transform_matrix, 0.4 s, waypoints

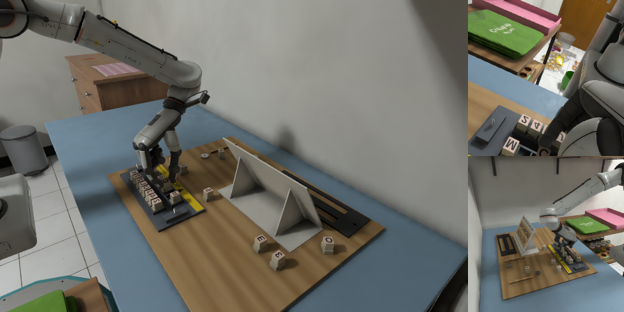R 516 -171 68, 1 -27 -96, -100 -2 0, 5, tips 18 49 176, 22 86 178, 9 64 89, -15 61 79, -31 60 72. Base. Camera 295 -806 511, 51 71 -49, 81 -58 0
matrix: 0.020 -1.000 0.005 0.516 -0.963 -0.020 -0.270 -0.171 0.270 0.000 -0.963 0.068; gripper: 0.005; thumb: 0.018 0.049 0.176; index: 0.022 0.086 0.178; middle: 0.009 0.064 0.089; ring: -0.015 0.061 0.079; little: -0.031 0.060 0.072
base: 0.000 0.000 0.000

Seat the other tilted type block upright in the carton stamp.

matrix: -0.007 -1.000 -0.011 0.517 -0.979 0.010 -0.205 -0.178 0.205 0.009 -0.979 0.067; gripper: 0.000; thumb: 0.021 0.059 0.173; index: 0.024 0.075 0.175; ring: -0.015 0.062 0.079; little: -0.030 0.059 0.073
